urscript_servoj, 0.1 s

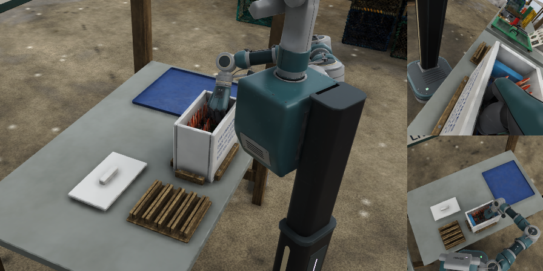R joints 75 50 -94 92 113 -76 -81, 447 -168 151, -8 -16 -98, -47 88 -10, 0, tips 15 41 124, 17 52 126, 7 44 69, -10 41 62, -22 40 56. Torso joints 732. Base. Camera -558 764 1063, 63 -52 -58, -61 -79 4
servoj([1.3080, 0.8795, -1.6423, 1.5979, 1.9674, -1.3265, -1.4129])
rq_move(255)
set_thumb([0.015, 0.041, 0.124])
set_index([0.017, 0.052, 0.126])
set_middle([0.007, 0.044, 0.069])
set_ring([-0.010, 0.041, 0.062])
set_little([-0.022, 0.040, 0.056])
set_torso([0.732])
set_base([0.000, 0.000, 0.0000])

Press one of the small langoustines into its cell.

servoj([1.3104, 0.8797, -1.6404, 1.5939, 1.9693, -1.3315, -1.4156])
set_thumb([0.015, 0.044, 0.123])
set_index([0.018, 0.048, 0.125])
set_ring([-0.010, 0.041, 0.061])
set_little([-0.021, 0.039, 0.056])
set_base([0.000, 0.000, -0.0002])
